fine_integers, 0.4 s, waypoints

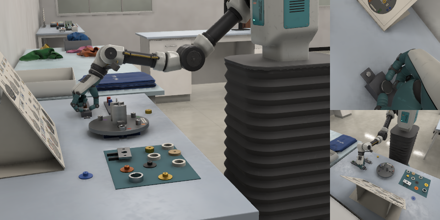R 670 -185 13, 0 0 -100, 94 34 0, 13, tips 17 27 106, 17 67 108, 6 43 74, -10 40 66, -22 39 60. Base. Camera 760 1367 407, -24 -94 -25, -97 25 -2
67003,-18462,1332,-18021,-25692,34,1307,1683,2699,10625,1726,6666,10777,644,4347,7411,-992,3995,6610,-2150,3893,5988,0,0,0

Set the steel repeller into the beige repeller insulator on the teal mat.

66990,-18452,1290,-18016,-25689,43,787,1765,3047,10588,1802,6135,10649,601,4365,7419,-979,4018,6602,-2152,3921,5941,-12,-10,2
